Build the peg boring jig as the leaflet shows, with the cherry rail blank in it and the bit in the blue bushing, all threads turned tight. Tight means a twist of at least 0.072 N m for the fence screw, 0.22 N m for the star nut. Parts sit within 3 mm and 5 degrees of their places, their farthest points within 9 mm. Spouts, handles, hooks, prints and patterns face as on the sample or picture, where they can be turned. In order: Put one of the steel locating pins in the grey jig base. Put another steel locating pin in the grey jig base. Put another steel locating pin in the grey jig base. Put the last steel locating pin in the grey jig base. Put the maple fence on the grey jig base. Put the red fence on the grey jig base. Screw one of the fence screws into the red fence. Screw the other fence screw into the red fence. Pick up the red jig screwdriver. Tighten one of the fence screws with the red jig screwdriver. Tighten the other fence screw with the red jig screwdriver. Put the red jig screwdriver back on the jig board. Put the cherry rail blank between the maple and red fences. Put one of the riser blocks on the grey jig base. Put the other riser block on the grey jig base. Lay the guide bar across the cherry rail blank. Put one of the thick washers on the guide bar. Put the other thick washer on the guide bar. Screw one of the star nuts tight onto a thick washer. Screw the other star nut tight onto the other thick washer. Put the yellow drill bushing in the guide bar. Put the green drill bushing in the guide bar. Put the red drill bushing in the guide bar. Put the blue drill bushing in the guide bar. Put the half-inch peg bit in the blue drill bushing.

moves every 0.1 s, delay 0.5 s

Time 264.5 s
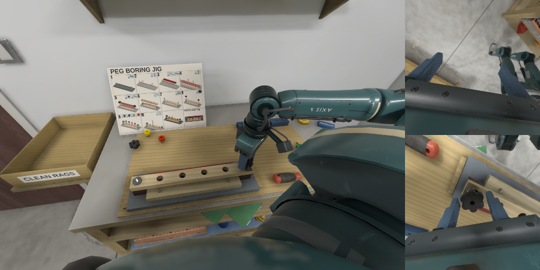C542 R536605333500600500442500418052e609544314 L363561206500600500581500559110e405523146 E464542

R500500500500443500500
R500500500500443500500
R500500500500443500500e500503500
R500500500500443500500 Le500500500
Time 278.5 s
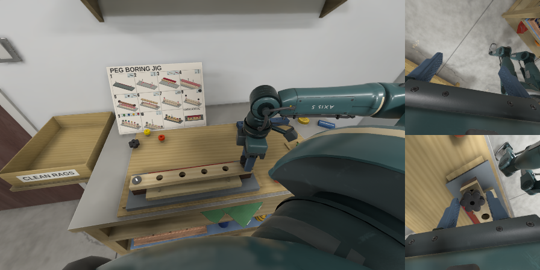C542 R536604333500600501501501400052e609540315 L363560206500600500581500559110e404523146 E464542

R500500500500443500500
R500500500500444500500
R500500500500444500500
R500500500500443500500
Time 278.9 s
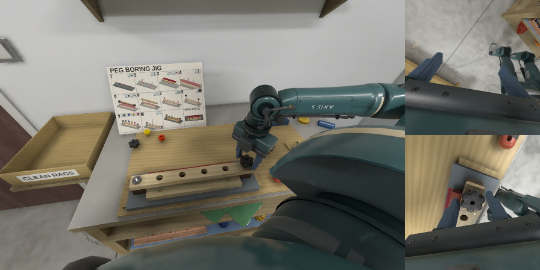C542 R536604333499600500574501433052e609541315 L363560206500600500581500559110e404523146 E464542

R500500500500447500500
R500500500500466500500
R500500500500487500500
hold
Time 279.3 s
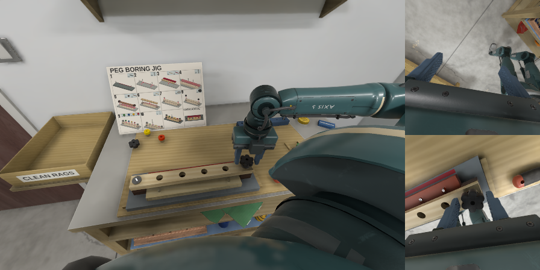C542 R536604333499600500600501509052e609540315 L363560206500600500581500559110e404523146 E464542

R500500500500500500460
R500500500500500500460
R500500500500500500460
R500500500500500500490
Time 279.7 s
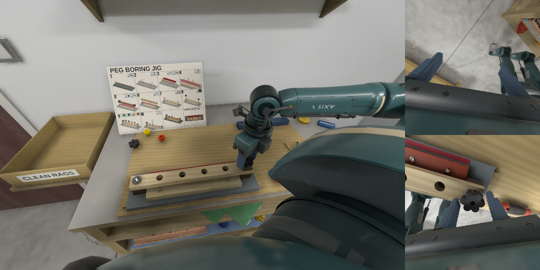C542 R536604333499600500576500564052e609540315 L363560206500600500581500559110e404523146 E464542

R500500500500500500490e500504501
R500500500500500500490
hold
hold
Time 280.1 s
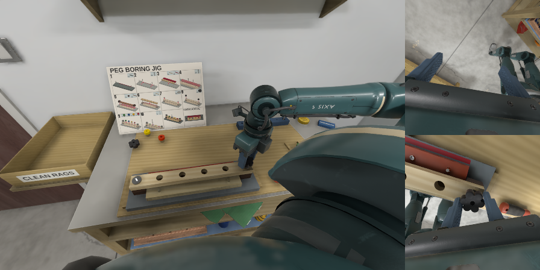C542 R536604333499600500576500565041e609540314 L363560206500600500581500559110e404523146 E464542

hold
hold
R500500500500523500500
R500500500500546500500
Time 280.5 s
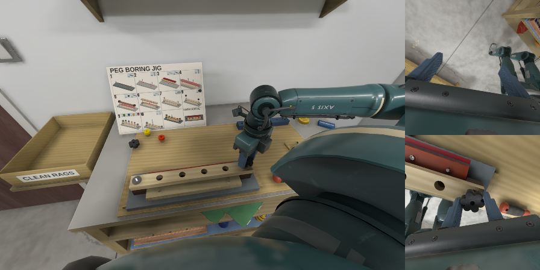C542 R536604333499600500576500565041e609541314 L363560206500600500581500559110e404523146 E464542

R500500500500557500500
R500500500500557500500
R500500500500557500500
R500500500500557500500
R500500500500557500500
R500500500500557500500
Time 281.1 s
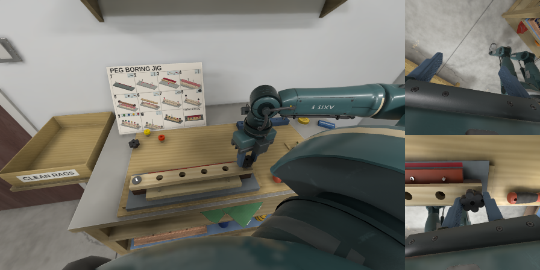C542 R536604333499600500596501528041e609541314 L363560206500600500581500559110e404523146 E464542

R500500500500557500500
R500500500500557500500
R500500500500557500500
R500500500500557500500
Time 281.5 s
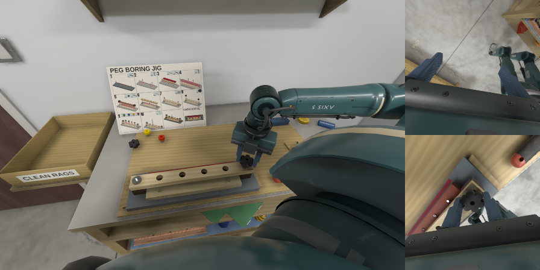C542 R536604333499600500586501448041e609541314 L363560206500600500581500559110e404523146 E464542

R500500500500557500500
R500500500500557500500e500503501
R500500500500557500500
R500500500500557500500
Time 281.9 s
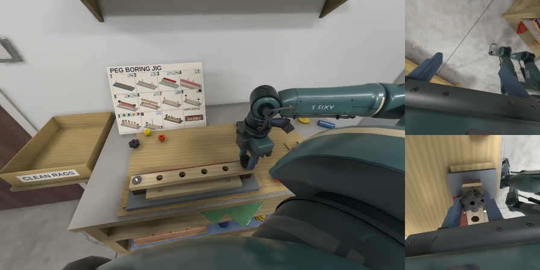C542 R537604333499600500520501402041e609540315 L363560206500600500581500559110e404523146 E464542

R500500500500557500500
R500500500500557500500
R500500500500557500500
R500500500500557500500
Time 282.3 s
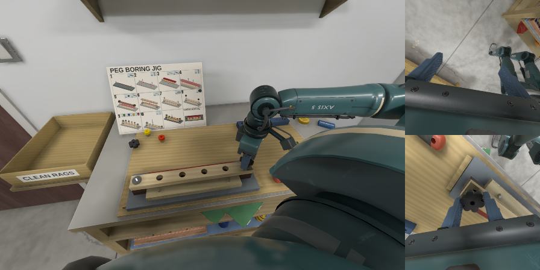C542 R537605333499600500441500419041e609541315 L363560206500600500581500559110e404523146 E464542

R500500500500557500500
R500500500500557500500
R500500500500556500500
R500500500500557500500
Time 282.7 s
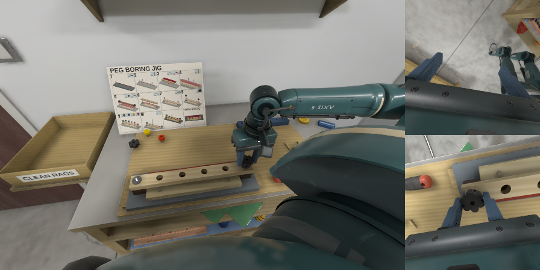C542 R537605333499600500401499489041e609541315 L363560206500600500581500559110e404523146 E464542

R500500500500557500500
R500500500500553500512
R500500500500534500500
R500500500500513500500
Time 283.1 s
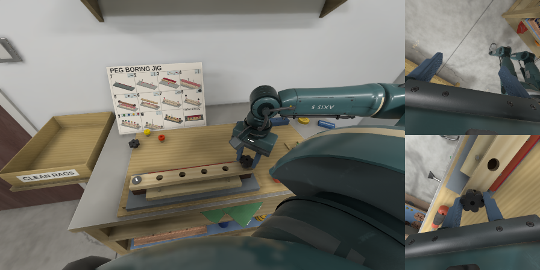C542 R536605333499600500424499565041e609541315 L363560206500600500581500559110e404523146 E464542

hold
hold
hold
R500500500500477500500e500504501
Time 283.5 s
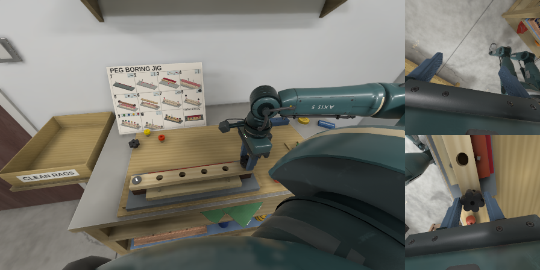C542 R536605333499600500491500600048e609540315 L363560206500600500581500559110e404523146 E464542

R500500500500454500500
R500500500500444500500
R500500500500444500500
R500500500500443500500
R500500500500443500500
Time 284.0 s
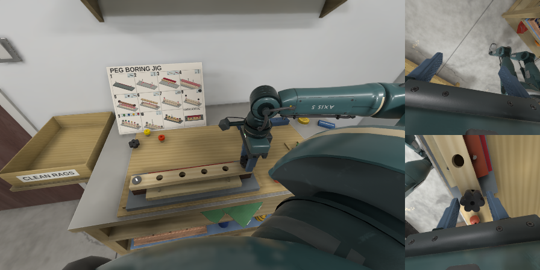C542 R536605333499600500493500600053e609540315 L363560206500600500581500559110e404523146 E464542

R500500500500443500500
R500500500500443500500
R500500500500443500500
R500500500500443500500
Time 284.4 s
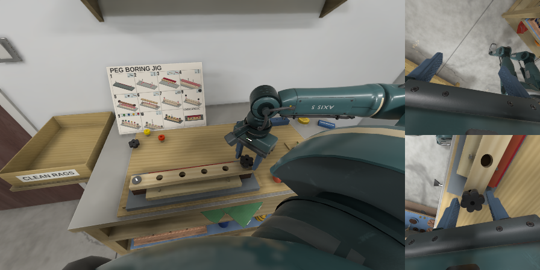C542 R536604333499600500423499564053e609541315 L363560206500600500581500559110e404523146 E464542

R500500500500443500500
R500500500500443500500
R500500500500443500500
R500500500500444500500
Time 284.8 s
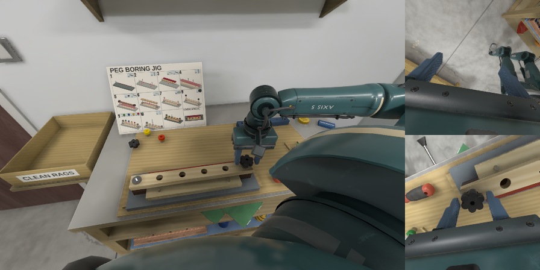C542 R537605333500600500401500487053e609541315 L363560206500600500581500559110e404523146 E464542

R500500500500444500500e502503500
R500500500500443500500
R500500500500443500500
R500500500499443500500
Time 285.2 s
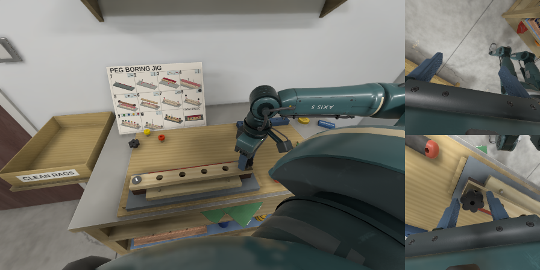C542 R536605333500600500443500418053e609540315 L363560206500600500581500559110e404523146 E464542

R500500500499443500500
R500500500500443500500
R500500500500443500500
R500500500500443500500
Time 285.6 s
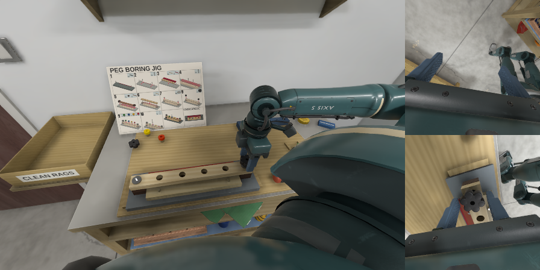C542 R536605333499600501521501402053e609541315 L363560206500600500581500559110e404523146 E464542

R500500500500444500500
R500500500500444500500
R500500500500443500500
R500500500500446500500
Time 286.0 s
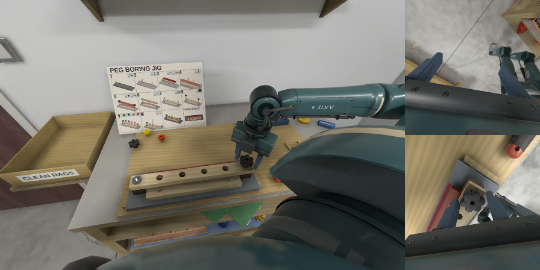C542 R536605333499600500586501450053e609541315 L363560206500600500581500559110e404523146 E464542

R500500500500466500500
hold
R500500500500498500500
R500500500500500500460
